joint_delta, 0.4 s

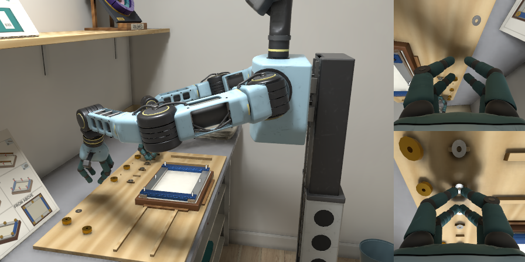R joints 67 40 -81 72 -103 78 32, 553 -241 856, 1 5 -100, -100 0 -1, 2, tips 19 -9 131, 19 9 131, -19 5 130, -19 -6 130. L joints 76 35 -83 73 -93 69 46, 596 147 928, 15 -28 -95, 98 19 10, 16, tips 19 16 131, 19 -16 131, -19 -16 131, -19 16 131. Torso joints 735. Base. Camera 56 1143 1403, 20 -94 -29, -98 -21 0

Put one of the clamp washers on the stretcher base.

R529523513551514543518498t500509496i500486493m500490494r500510495 L461474532326547460519501t500501500m500500500r500499500 B500500500
